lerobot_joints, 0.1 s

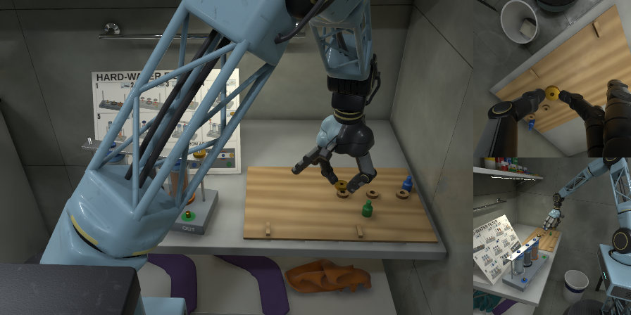R joints 66 33 33 108 -26 42 -71, 553 -422 142, 6 -5 -100, 61 79 0, 24, tips 0 -25 175, 30 108 170, 0 22 178, -30 95 176. Torso joints 465. Base. Camera -258 -245 780, 81 7 -58, 6 -100 -3
{"j1.pos": 66.0, "j2.pos": 32.6, "j3.pos": 32.9, "j4.pos": 107.8, "j5.pos": -26.2, "j6.pos": 42.2, "j7.pos": -70.9, "grip.pos": 15, "thumb_x.pos": 0.0, "thumb_y.pos": -24.6, "thumb_z.pos": 175.3, "index_x.pos": 30.3, "index_y.pos": 108.0, "index_z.pos": 170.3, "middle_x.pos": 0.0, "middle_y.pos": 22.3, "middle_z.pos": 177.7, "ring_x.pos": -30.3, "ring_y.pos": 94.7, "ring_z.pos": 175.9, "t1.pos": 465.5, "forward.pos": 0.0, "left.pos": 0.0, "turn_left.pos": 0.0}

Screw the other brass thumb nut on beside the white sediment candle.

{"j1.pos": 67.9, "j2.pos": 30.2, "j3.pos": 40.0, "j4.pos": 111.1, "j5.pos": -26.9, "j6.pos": 43.9, "j7.pos": -80.8, "grip.pos": 6, "thumb_x.pos": 0.0, "thumb_y.pos": -12.0, "thumb_z.pos": 171.3, "index_x.pos": 30.3, "index_y.pos": 108.2, "index_z.pos": 170.4, "middle_x.pos": 0.0, "middle_y.pos": 3.2, "middle_z.pos": 171.2, "ring_x.pos": -30.3, "ring_y.pos": 94.8, "ring_z.pos": 175.7, "t1.pos": 466.3, "forward.pos": 0.1, "left.pos": 0.0, "turn_left.pos": 0.0}
